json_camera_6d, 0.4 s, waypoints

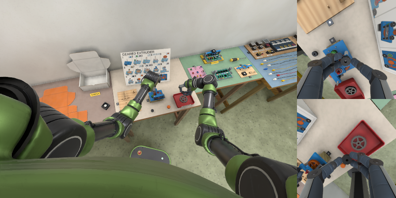R 270 -55 954, -18 35 92, 88 48 -1, 16, tips 0 -18 145, 12 15 147, -12 16 146. L 45 -86 987, -1 46 89, 34 -83 44, 20, tips 0 19 145, 12 -18 147, -12 -18 146. Base. Head 13 63. Camera 961, 0 -45 -89
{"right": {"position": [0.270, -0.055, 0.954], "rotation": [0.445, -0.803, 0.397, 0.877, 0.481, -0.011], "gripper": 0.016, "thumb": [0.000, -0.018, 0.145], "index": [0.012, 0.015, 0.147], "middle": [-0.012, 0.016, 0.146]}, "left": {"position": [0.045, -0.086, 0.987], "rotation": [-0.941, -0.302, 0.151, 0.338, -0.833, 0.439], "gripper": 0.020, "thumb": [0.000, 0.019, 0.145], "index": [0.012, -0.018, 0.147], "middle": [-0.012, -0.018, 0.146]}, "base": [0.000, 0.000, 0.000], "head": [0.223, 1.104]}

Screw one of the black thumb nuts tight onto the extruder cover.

{"right": {"position": [0.270, -0.055, 0.954], "rotation": [0.445, -0.803, 0.396, 0.877, 0.481, -0.011], "gripper": 0.001, "thumb": [0.000, -0.011, 0.142], "index": [0.012, 0.010, 0.145], "middle": [-0.012, 0.008, 0.144]}, "left": {"position": [0.045, -0.086, 0.988], "rotation": [-0.951, -0.276, 0.140, 0.310, -0.841, 0.443], "gripper": 0.027, "thumb": [0.000, 0.022, 0.145], "index": [0.012, -0.021, 0.147], "middle": [-0.012, -0.021, 0.146]}, "base": [0.000, 0.000, 0.000], "head": [0.223, 1.104]}
